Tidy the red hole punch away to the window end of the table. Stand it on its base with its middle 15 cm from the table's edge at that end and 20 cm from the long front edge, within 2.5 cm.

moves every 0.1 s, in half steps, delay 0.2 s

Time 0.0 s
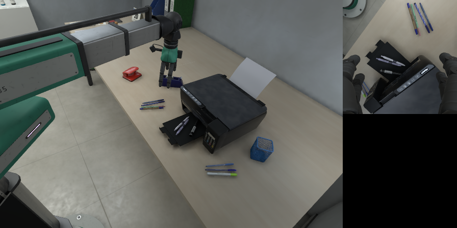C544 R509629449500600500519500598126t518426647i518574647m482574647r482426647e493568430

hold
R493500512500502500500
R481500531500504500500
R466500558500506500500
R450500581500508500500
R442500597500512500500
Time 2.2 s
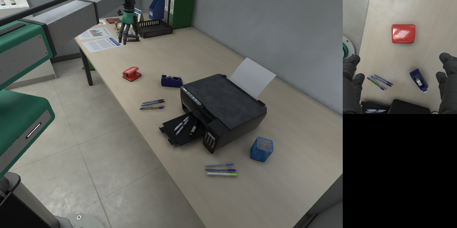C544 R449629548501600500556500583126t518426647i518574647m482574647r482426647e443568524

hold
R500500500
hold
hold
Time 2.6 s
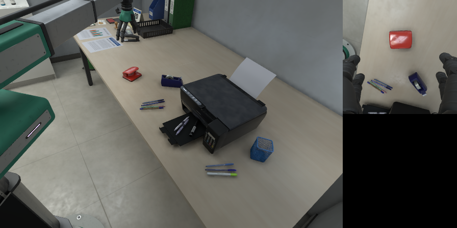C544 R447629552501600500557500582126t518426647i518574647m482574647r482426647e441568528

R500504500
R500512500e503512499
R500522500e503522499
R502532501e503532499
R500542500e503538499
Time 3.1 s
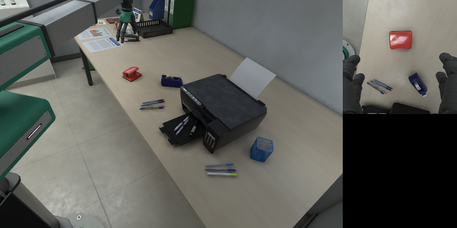C544 R447632552500600500557500582126t518426647i518574647m482574647r482426647e441570528

R500552500e503542499
R500558500e503544499
R500554500e502542501
R500556500e502542501
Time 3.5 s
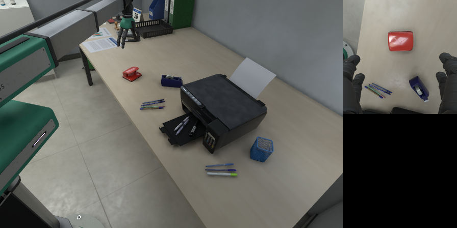C544 R447643552500600500557500582126t518426647i518574647m482574647r482426647e441580528

R500556500e502542501
R500558500e502542501
R500556500e502542501
R500556500e502542501
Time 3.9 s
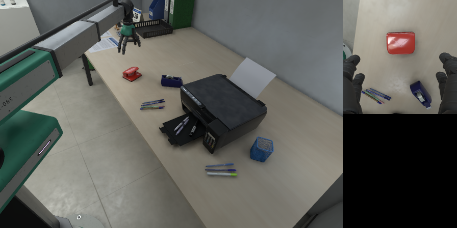C544 R447651552500600500557500582126t518426647i518574647m482574647r482426647e441590528

R500558500e502542501
R500556500e502542501
R500556500e502542501
R500556500e502542501
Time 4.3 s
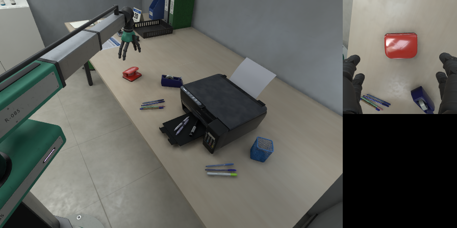C544 R447661552500600500557500582126t518426647i518574647m482574647r482426647e441600528

R500556500e502542501
R499556502e502542501
R500554500e502542501
R500546500e501542498
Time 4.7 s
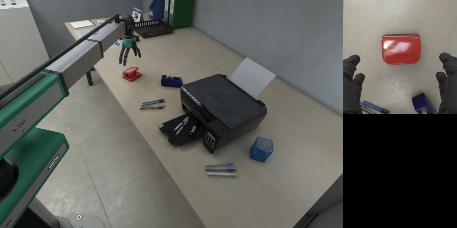C544 R447671552500600500557500582126t518426647i518574647m482574647r482426647e441610528

R500534500e501534498
R500518500e501518498
hold
hold
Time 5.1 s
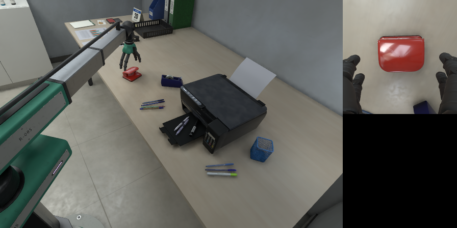C544 R447679552500600500557500582126t518426647i518574647m482574647r482426647e441617528

R494500509501500503500
R490500515
R493500512
hold
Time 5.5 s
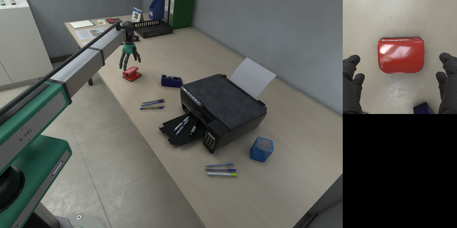C544 R446678553499600500557500582126t518426647i518574647m482574647r482426647e441617529

hold
hold
R500510500e497510501
R500526500e497526501
R499542502e499538502
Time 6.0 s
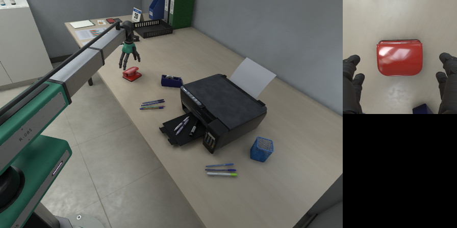C544 R446679554499600500557500582126t518426647i518574647m482574647r482426647e440618529

R500552500e499544502
R500554500e500544500
R500552500e500542500
R500544500e500542500
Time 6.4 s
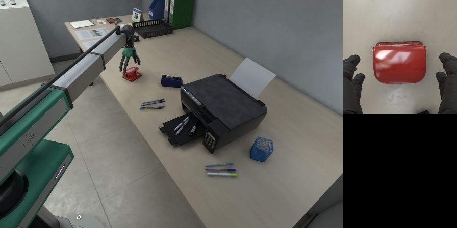C544 R446687554499600500557500582126t518426647i518574647m482574647r482426647e440627530

R500526500e500526500
hold
hold
Rt500506500i500494500m500494500r500506500
